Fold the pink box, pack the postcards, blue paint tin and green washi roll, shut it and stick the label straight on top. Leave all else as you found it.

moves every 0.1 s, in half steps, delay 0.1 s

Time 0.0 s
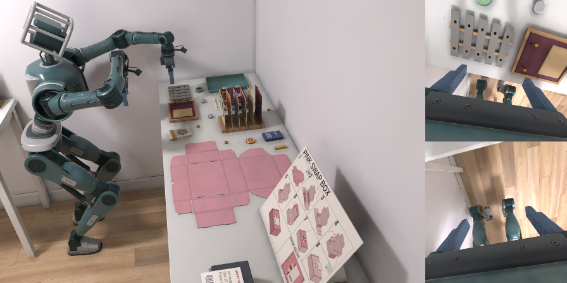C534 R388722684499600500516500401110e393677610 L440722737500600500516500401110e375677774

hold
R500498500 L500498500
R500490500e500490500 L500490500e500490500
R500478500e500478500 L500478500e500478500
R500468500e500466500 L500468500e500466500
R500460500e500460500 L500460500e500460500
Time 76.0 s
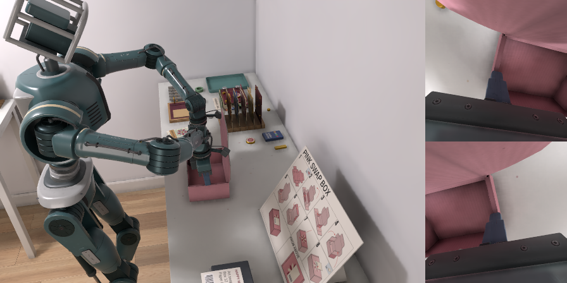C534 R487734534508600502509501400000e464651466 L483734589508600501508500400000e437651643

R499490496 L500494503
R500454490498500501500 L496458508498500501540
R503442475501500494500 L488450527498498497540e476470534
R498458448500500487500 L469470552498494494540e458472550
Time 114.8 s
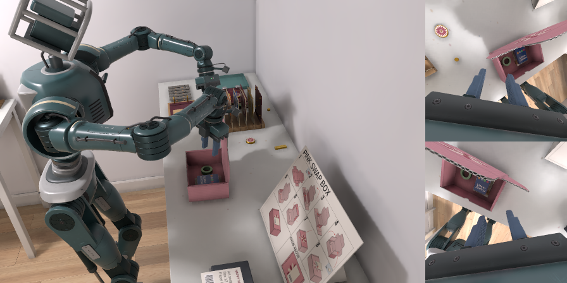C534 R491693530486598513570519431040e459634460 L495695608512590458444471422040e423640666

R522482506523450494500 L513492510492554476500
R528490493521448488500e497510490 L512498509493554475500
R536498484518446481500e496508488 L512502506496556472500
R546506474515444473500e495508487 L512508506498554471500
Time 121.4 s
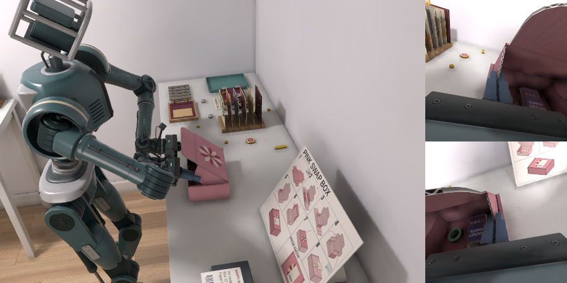C534 R480728535591541506506502400002e455674468 L478727586599510509510498401002e420688648

L500506500
hold
R500500503500498500514
hold
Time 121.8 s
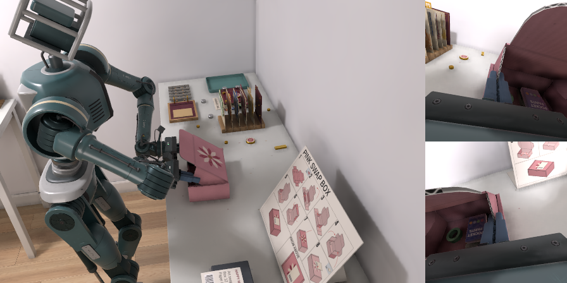C534 R480729534592539506506501400002e455674469 L477728586599508509509498400002e420689647

hold
hold
R497498500
R472488497
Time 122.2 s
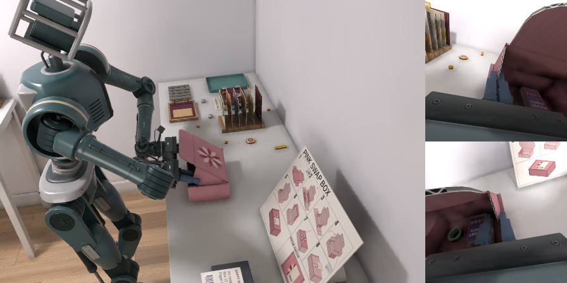C534 R479729535592539507507502400016e455674469 L477728586599508509509498400002e420689647

R445476492e481526482
R446472476e468534459
R461474457e462524438
R482476441e460506422
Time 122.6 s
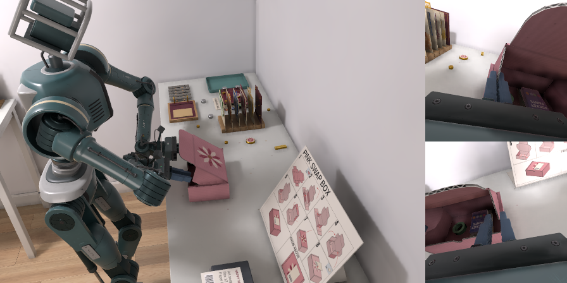C534 R471724533592539507507502400016e451678465 L477728586599508509509498400002e420689647

R501478430496500501500e459486412
R534480420473504508500e475462423
R562478414451508515500e497440444
R573470425443504524500
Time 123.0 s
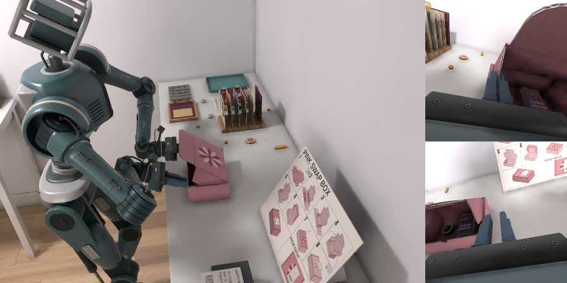C534 R471720518591542503506493400016e444675448 L477728586599508509509498400002e420689647

R568460441442496530540
R556448471447486533540
R548440503450476534540
R532438541456464532534e538426529
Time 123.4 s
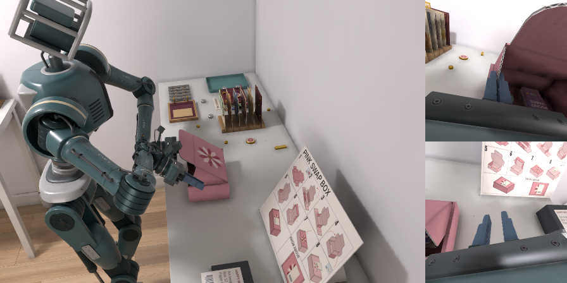C534 R486711506581557485515456412026e447659442 L477728586599508509509498400002e420689647

R519438569462456530500e541430546
R502442590465450527500e542436561
R489450603467446526500e541446569
R474462607469446522500e536456578
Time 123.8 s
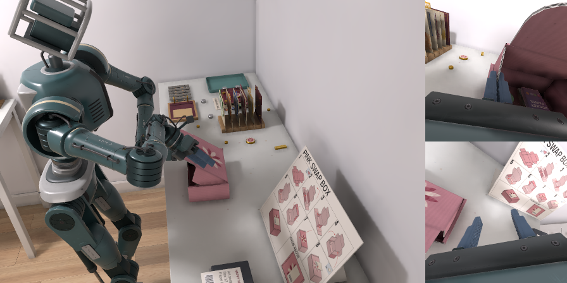C534 R490698519571570490551440438060e455644451 L477728586599508509509498400002e420689647

R464472610470446521500e533460581
R451484607473446521500e526468589
R445494599473448521500
R448508579478454520500
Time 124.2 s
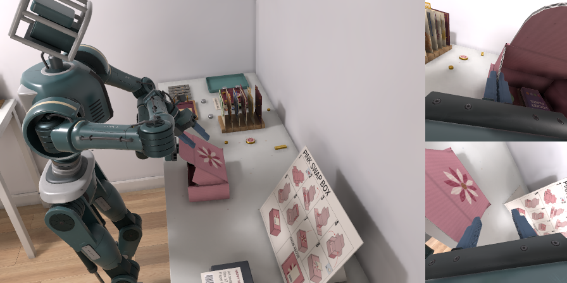C534 R482691542561580501578441478060e462636469 L477728586599507509509498400002e420689647

R458518556484464518500
R477512528490480510500
hold
hold
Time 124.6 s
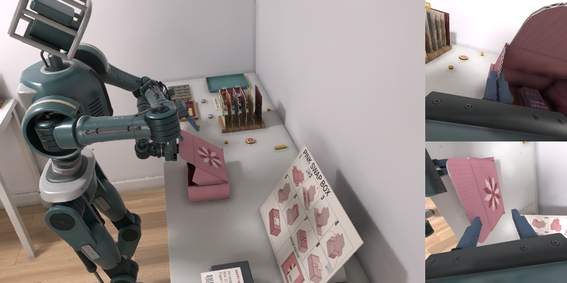C534 R473693555550587504586450508060e464634481 L477728586599507509509498400002e420689647

hold
hold
R501522502
R500542500
